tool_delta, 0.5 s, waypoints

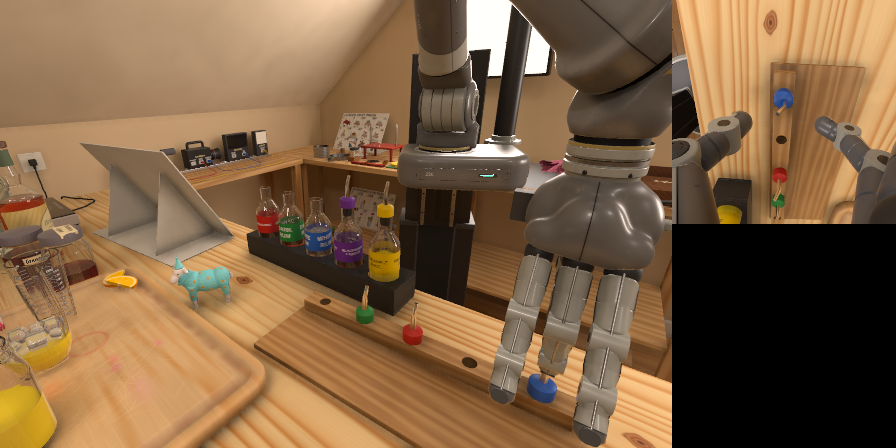R 232 251 289, 0 100 0, -60 0 -80, 65, tips 0 -45 175, 30 123 159, 0 43 178, -30 124 158. Base. Camera 373, -1 37 93, 100 3 0

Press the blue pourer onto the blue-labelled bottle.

R499500531500501500476t500512500i500502498m500487500r500501500 B500500500
